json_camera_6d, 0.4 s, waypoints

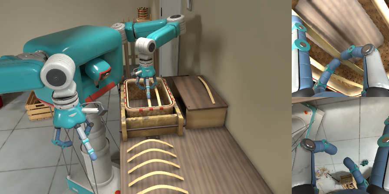R -194 126 601, 2 87 50, -72 36 -59, 21, tips 0 -17 111, 94 0 111, 0 17 111, -94 0 111. L 4 -37 1049, 2 88 48, -99 7 -8, 7, tips 0 10 111, 83 0 119, 0 -10 111, -83 0 118. Base. Camera 628, -3 -87 -49
{"right": {"position": [-0.194, 0.126, 0.601], "rotation": [0.692, 0.348, -0.633, -0.722, 0.360, -0.591], "gripper": 0.021, "thumb": [0.000, -0.017, 0.111], "index": [0.094, 0.000, 0.111], "middle": [0.000, 0.017, 0.111], "ring": [-0.094, 0.000, 0.111]}, "left": {"position": [0.004, -0.037, 1.049], "rotation": [0.107, 0.474, -0.874, -0.994, 0.072, -0.083], "gripper": 0.007, "thumb": [0.000, 0.010, 0.111], "index": [0.083, 0.000, 0.119], "middle": [0.000, -0.010, 0.111], "ring": [-0.083, 0.000, 0.118]}, "base": [0.000, 0.000, 0.000]}

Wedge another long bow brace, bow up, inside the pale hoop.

{"right": {"position": [-0.194, 0.126, 0.601], "rotation": [0.692, 0.348, -0.633, -0.722, 0.360, -0.591], "gripper": 0.021, "thumb": [0.000, -0.018, 0.112], "index": [0.097, 0.000, 0.107], "middle": [0.000, 0.018, 0.111], "ring": [-0.097, 0.000, 0.107]}, "left": {"position": [0.003, -0.037, 1.049], "rotation": [0.107, 0.479, -0.871, -0.994, 0.078, -0.079], "gripper": 0.004, "thumb": [0.000, 0.010, 0.110], "index": [0.084, 0.000, 0.119], "middle": [0.000, -0.009, 0.111], "ring": [-0.084, 0.000, 0.118]}, "base": [0.000, 0.000, 0.001]}
